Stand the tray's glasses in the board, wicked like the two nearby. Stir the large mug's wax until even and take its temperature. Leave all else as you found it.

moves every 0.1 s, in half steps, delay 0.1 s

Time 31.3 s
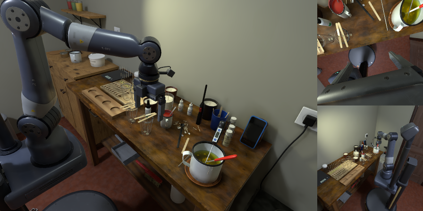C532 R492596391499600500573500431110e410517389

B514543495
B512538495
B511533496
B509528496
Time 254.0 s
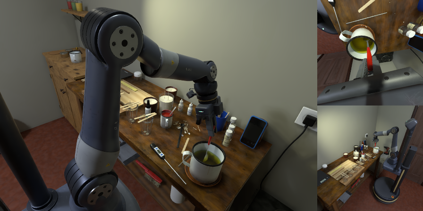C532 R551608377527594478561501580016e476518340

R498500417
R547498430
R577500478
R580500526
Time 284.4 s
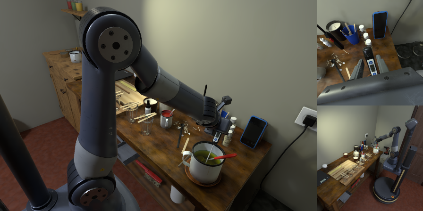C532 R566615390551572546576487436043e478517335

hold
hold
hold
R488484489
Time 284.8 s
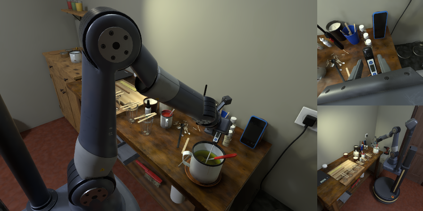C532 R566615390551572546576487436045e478517335

R476466478
R466446467
R462436465
R462430465
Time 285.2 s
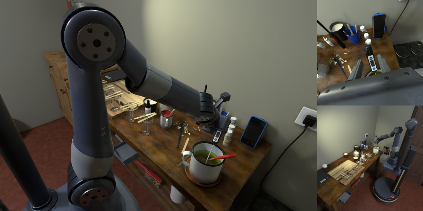C532 R562609386551572547576487436045e469516331

R465434468
R473446474
R481460482
R492480491
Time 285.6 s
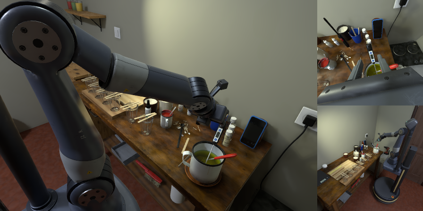C532 R555596380551572547576487436045e453515324

hold
hold
hold
hold
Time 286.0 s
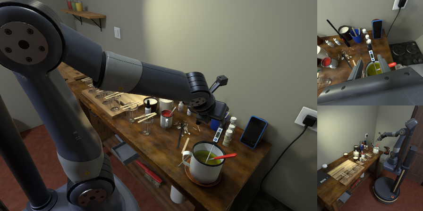C532 R553592378551572547576488436045e451515323

hold
hold
hold
hold
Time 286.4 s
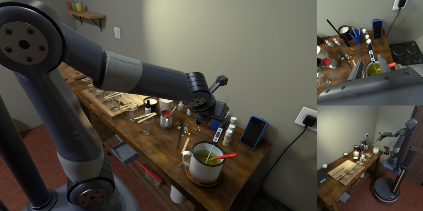C532 R553592378551572547576487436045e451515323

hold
hold
hold
hold
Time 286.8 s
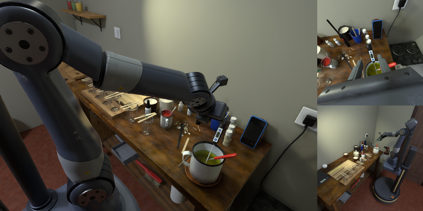C532 R553592378551572547576488436045e451515323

hold
hold
hold
hold
